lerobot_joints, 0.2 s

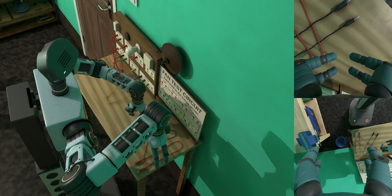R joints 23 126 4 117 -46 98 114, 316 -358 435, 0 0 -100, 0 100 0, 112, tips 19 -66 131, 19 66 131, -19 66 131, -19 -66 131. L joints 44 23 -64 103 50 -102 18, 407 53 76, 0 0 -100, -68 74 0, 24, tips 19 20 109, 19 -20 109, -19 -20 109, -19 20 109. Torso joints 743. Base. Camera 72 -831 1382, 26 58 -77, 92 -38 2
{"right_j1.pos": 22.9, "right_j2.pos": 126.2, "right_j3.pos": 3.9, "right_j4.pos": 116.8, "right_j5.pos": -46.2, "right_j6.pos": 98.4, "right_j7.pos": 113.8, "right_grip.pos": 100, "right_thumb_x.pos": 18.6, "right_thumb_y.pos": -65.9, "right_thumb_z.pos": 131.2, "right_index_x.pos": 18.6, "right_index_y.pos": 65.7, "right_index_z.pos": 131.2, "right_middle_x.pos": -18.6, "right_middle_y.pos": 65.7, "right_middle_z.pos": 131.2, "right_ring_x.pos": -18.6, "right_ring_y.pos": -65.7, "right_ring_z.pos": 131.2, "left_j1.pos": 44.1, "left_j2.pos": 23.3, "left_j3.pos": -63.6, "left_j4.pos": 103.4, "left_j5.pos": 49.9, "left_j6.pos": -101.8, "left_j7.pos": 18.3, "left_grip.pos": 22, "left_thumb_x.pos": 18.6, "left_thumb_y.pos": 20.1, "left_thumb_z.pos": 108.9, "left_index_x.pos": 18.6, "left_index_y.pos": -20.1, "left_index_z.pos": 109.2, "left_middle_x.pos": -18.6, "left_middle_y.pos": -20.1, "left_middle_z.pos": 108.9, "left_ring_x.pos": -18.6, "left_ring_y.pos": 20.0, "left_ring_z.pos": 109.0, "t1.pos": 743.4, "forward.pos": 0.0, "left.pos": 0.0, "turn_left.pos": 0.0}

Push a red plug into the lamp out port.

{"right_j1.pos": 22.6, "right_j2.pos": 126.5, "right_j3.pos": 4.5, "right_j4.pos": 117.0, "right_j5.pos": -45.9, "right_j6.pos": 98.3, "right_j7.pos": 114.2, "right_grip.pos": 100, "right_thumb_x.pos": 18.6, "right_thumb_y.pos": -65.8, "right_thumb_z.pos": 131.2, "right_index_x.pos": 18.6, "right_index_y.pos": 65.7, "right_index_z.pos": 131.2, "right_middle_x.pos": -18.6, "right_middle_y.pos": 65.7, "right_middle_z.pos": 131.2, "right_ring_x.pos": -18.6, "right_ring_y.pos": -65.7, "right_ring_z.pos": 131.2, "left_j1.pos": 43.9, "left_j2.pos": 23.7, "left_j3.pos": -63.5, "left_j4.pos": 103.8, "left_j5.pos": 50.0, "left_j6.pos": -101.7, "left_j7.pos": 18.2, "left_grip.pos": 22, "left_thumb_x.pos": 18.6, "left_thumb_y.pos": 20.8, "left_thumb_z.pos": 108.9, "left_index_x.pos": 18.6, "left_index_y.pos": -20.8, "left_index_z.pos": 109.1, "left_middle_x.pos": -18.6, "left_middle_y.pos": -20.7, "left_middle_z.pos": 109.5, "left_ring_x.pos": -18.6, "left_ring_y.pos": 20.6, "left_ring_z.pos": 109.1, "t1.pos": 743.4, "forward.pos": 6.3, "left.pos": -40.3, "turn_left.pos": 0.4}
